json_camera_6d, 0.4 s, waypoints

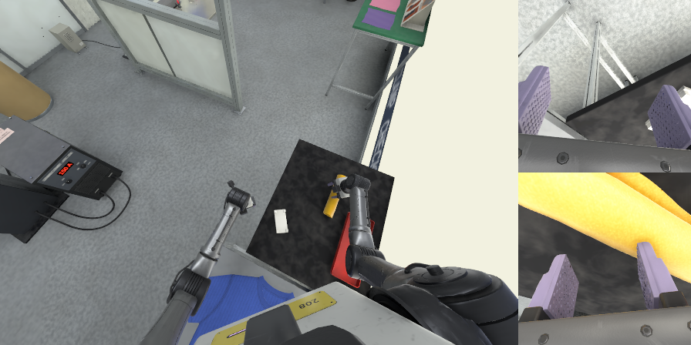R 397 95 920, -19 27 95, 20 95 -23, 58. L -80 165 835, 0 36 93, 95 -29 11, 94. Base. Camera 955, 0 -36 -93
{"right": {"position": [0.397, 0.095, 0.920], "rotation": [0.962, -0.143, 0.231, 0.197, 0.953, -0.232], "gripper": 0.058}, "left": {"position": [-0.080, 0.165, 0.835], "rotation": [-0.314, -0.885, 0.344, 0.950, -0.292, 0.114], "gripper": 0.094}, "base": [0.000, 0.000, 0.000]}

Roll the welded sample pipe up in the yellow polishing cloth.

{"right": {"position": [0.444, 0.123, 0.919], "rotation": [0.962, -0.142, 0.232, 0.196, 0.953, -0.230], "gripper": 0.058}, "left": {"position": [-0.079, 0.166, 0.835], "rotation": [-0.314, -0.885, 0.345, 0.950, -0.292, 0.113], "gripper": 0.094}, "base": [0.000, 0.000, 0.000]}
